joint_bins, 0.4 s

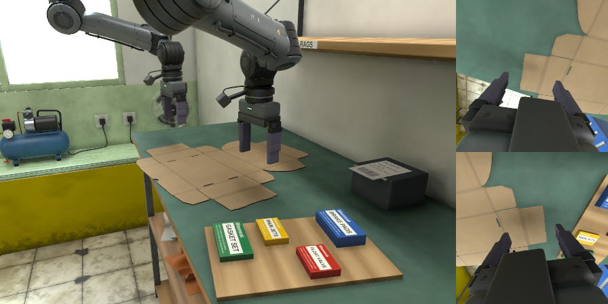R joints -1 25 -22 89 -63 -65 85, 326 -227 108, 0 0 -100, 0 -100 0, 94. L joints 0 26 -25 89 -63 -64 88, 326 222 108, 0 0 -100, 0 -100 0, 94. Torso joints 704. Base. Camera -168 -836 378, 53 79 -32, 83 -56 -1

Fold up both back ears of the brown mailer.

148 121 112 95 156 137 107 116 149 118 111 93 156 136 106 128 128 128 128 128
